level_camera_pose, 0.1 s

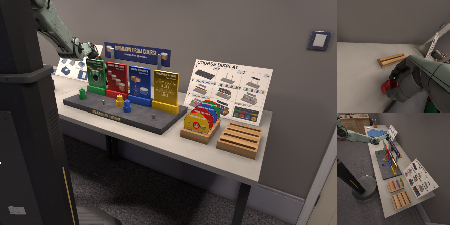R -385 441 1424, 0 100 0, 100 0 4, 25, tips 19 31 149, 31 76 150, 8 74 150, -13 48 80. Base. Camera 485, 2 41 91, 100 -4 0
R404610606500600500600500504025t500500500i500500500m500500500r500500500 B500500500

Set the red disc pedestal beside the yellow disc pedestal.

R404610606500600500600500504021t501505500i500497499m499500499
